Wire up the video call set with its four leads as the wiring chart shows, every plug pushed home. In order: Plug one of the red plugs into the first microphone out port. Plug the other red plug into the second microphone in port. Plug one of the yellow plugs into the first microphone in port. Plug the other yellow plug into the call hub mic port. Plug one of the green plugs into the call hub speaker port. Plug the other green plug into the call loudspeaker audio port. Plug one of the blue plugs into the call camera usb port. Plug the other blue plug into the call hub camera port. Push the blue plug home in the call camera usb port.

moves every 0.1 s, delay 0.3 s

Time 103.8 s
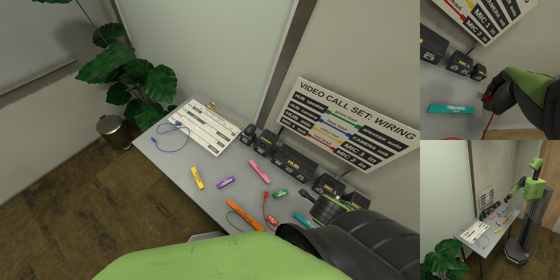C556 R611663278519595476592492538012t515533624i523561625m507560624r490542556e617587225 E491557

hold
hold
hold
R502505502503507500500
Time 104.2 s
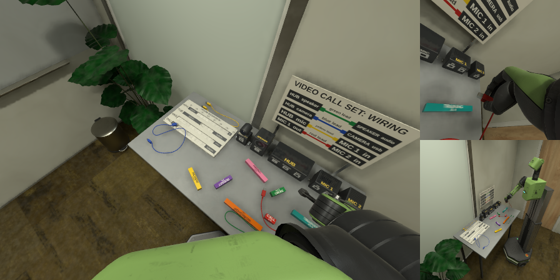C556 R611663279519595476592492538012t515533624i523561625m507560624r490542556e617587226 E491557

R504511505507513500500
R505514506508515500500
R505515506508516500500
R505517506508516500500
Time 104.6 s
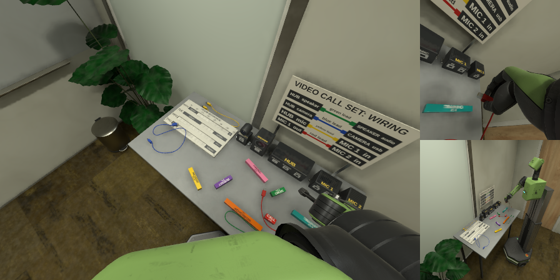C556 R611665279517596478594490531012t515533624i523561625m507560624r490542556e615591225 E491557

R505518506508516500500t503520493i499489496m499492497r499501499
R505519506507516500500
R505520506507516500500
R505520507507516499500
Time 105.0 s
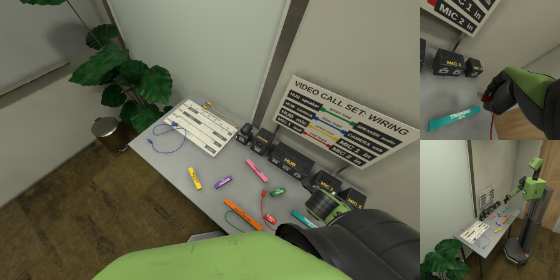C556 R613672282512598486599488507012t515533624i523561625m507560624r490542556e609599225 E491557

R506520507506516499500
R506521508506516499500
R506522509506517499500
R507522509506517498500
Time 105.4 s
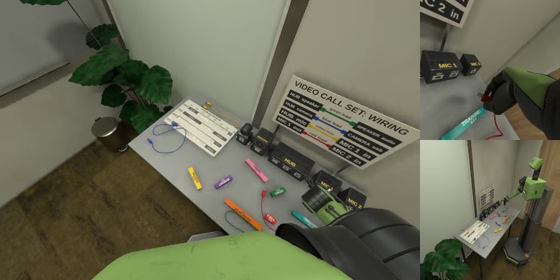C556 R615680285510599493598489484012t515533624i524560625m506560625r489543555e604606227 E491557

R508522510506516498500
R508523511506516498500
R508521511506515498500
R506514508505511498500
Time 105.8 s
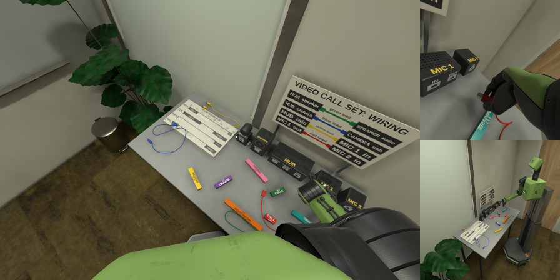C556 R618691290511599499589490456012t515533624i524560625m506560625r489543555e596615235 E491557

R503507504503506499500
R501502501
R500500500
hold
